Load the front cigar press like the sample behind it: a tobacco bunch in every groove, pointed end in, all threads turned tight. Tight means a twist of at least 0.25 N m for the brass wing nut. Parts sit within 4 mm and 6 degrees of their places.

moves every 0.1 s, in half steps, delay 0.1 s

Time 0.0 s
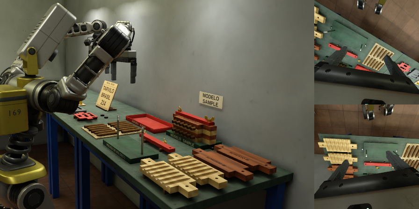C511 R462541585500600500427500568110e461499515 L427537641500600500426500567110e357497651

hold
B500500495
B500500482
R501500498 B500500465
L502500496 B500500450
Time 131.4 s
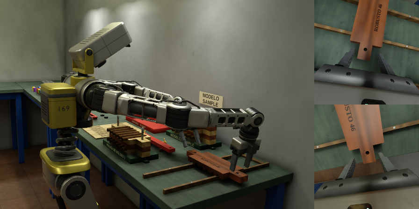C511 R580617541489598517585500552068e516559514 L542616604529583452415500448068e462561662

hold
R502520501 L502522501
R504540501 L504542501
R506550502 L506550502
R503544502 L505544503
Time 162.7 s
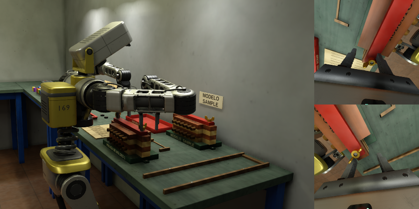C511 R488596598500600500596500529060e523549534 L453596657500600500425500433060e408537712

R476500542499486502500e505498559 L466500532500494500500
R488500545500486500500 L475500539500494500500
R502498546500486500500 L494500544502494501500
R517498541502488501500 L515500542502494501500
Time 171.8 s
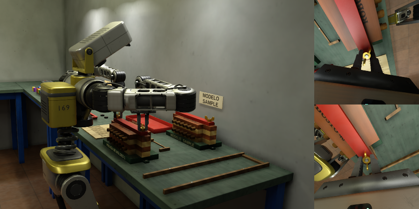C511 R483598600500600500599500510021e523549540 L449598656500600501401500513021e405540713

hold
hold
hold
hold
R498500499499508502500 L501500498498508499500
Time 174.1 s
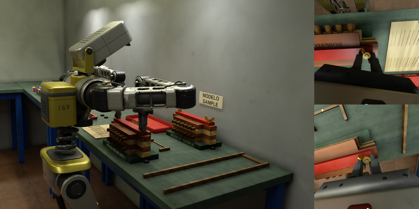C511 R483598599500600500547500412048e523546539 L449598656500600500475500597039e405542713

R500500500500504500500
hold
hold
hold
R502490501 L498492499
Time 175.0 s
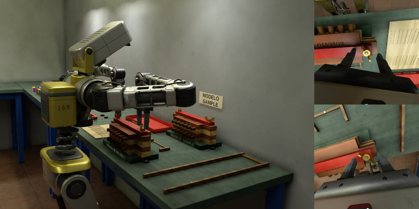C511 R484590599500600500547500412062e522541538 L449590657500600500475500597062e402537713

R529416452 L469416549
R531434448 L467434550
R523458463 L478458536
R514478480 L490478522
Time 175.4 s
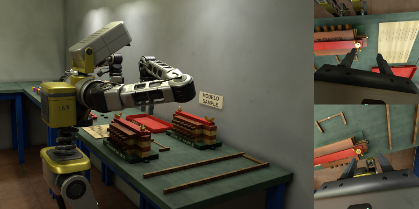C511 R489573589500600501548501412062e519537525 L443573666501600500474501597062e390535713

R505492493500500500500 L496492509
hold
hold
hold
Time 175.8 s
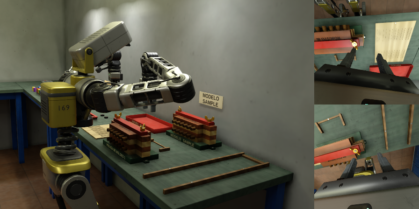C511 R490571588500600501548501412062e519537524 L442572668500600500474500597062e389535713

hold
hold
hold
hold
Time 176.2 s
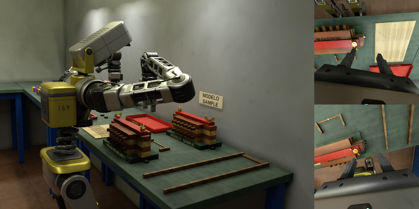C511 R490571588500600501548501412062e519537524 L442572668500600500474500597062e389535713

hold
hold
hold
hold
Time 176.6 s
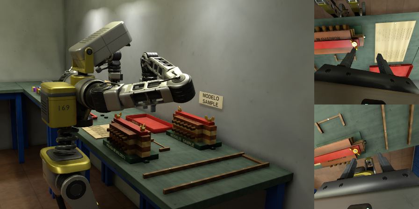C511 R490571588500600501548501412062e519537524 L442572668500600500474500597062e389535713

done
